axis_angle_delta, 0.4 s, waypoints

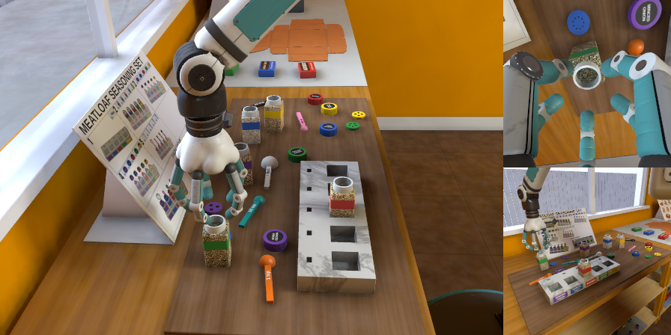R 736 122 142, 0 0 -100, -28 96 0, 58, tips 0 -37 147, 35 -12 147, 22 30 147, -21 30 146, -36 -12 147. Base. Camera 671 837 660, -1 -85 -53, -100 4 -4

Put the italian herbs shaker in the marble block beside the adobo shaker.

position: 0.0 0.0 -3.8; gripper: 5.9; index: 0.0 0.0 0.0; middle: 0.0 0.0 0.0; ring: 0.0 0.0 0.0; little: 0.0 0.0 0.0
